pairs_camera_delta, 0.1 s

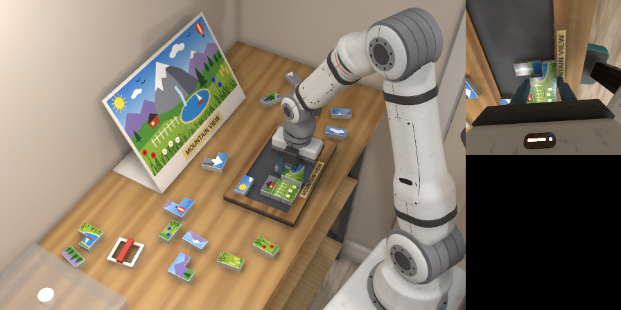R 150 45 1452, 0 69 73, 89 33 -32, 55. Base. Camera 1136, 0 -69 -73

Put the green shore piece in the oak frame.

position x=-2 y=+4 z=+5 grip=-5 | base forward=+0 left=+0 turn_left=+0.0
